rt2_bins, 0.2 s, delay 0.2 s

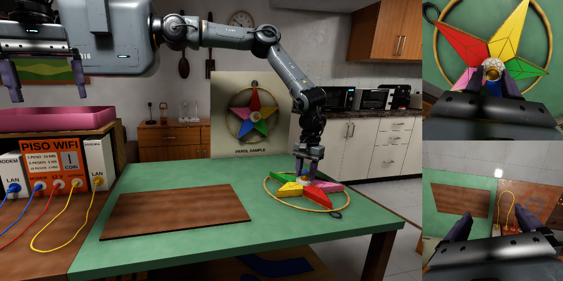R 458 36 378, 2 6 -100, 42 -91 -4, 94. L 203 731 62, 0 0 -100, -80 -61 0, 40. Base. Camera 885 326 396, -96 6 -27, 6 100 0

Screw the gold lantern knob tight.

0 128 128 128 128 128 128 0 128 128 127 128 128 202 146 128 128 128
